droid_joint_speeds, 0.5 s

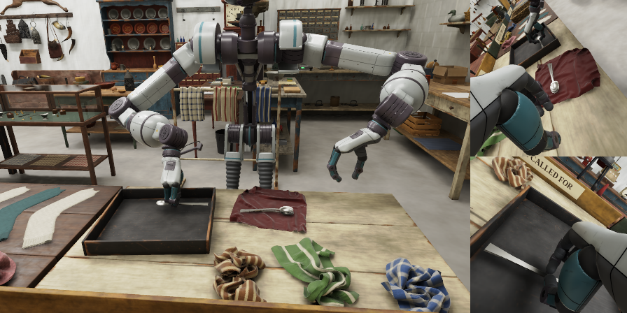R joints 39 52 -49 117 21 -67 55, 605 -223 832, 3 0 -100, 100 4 3, 0, tips 24 44 133, 28 68 136, 9 55 81. L joints 72 75 -71 103 112 -60 -66, 567 372 955, 1 0 -100, -15 99 0, 41, tips 21 -27 153, 29 -89 155, 6 -88 155. Torso joints 532. Base. Camera 1575 115 1402, -93 -11 -36, -11 99 -2

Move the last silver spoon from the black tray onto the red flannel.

[0.04, 0.00, 0.02, 0.06, 0.05, -0.08, -0.01, 1.00, 0.000, 0.000, 0.000, 0.000, 0.000, 0.000, 0.000, 0.000, 0.000, 0.00, 0.00, 0.00, 0.00, 0.00, 0.00, 0.00, 0.66, 0.000, 0.000, 0.000, 0.000, 0.000, 0.000, 0.000, 0.000, 0.000, 0.000, 0.000, 0.000, 0.000]
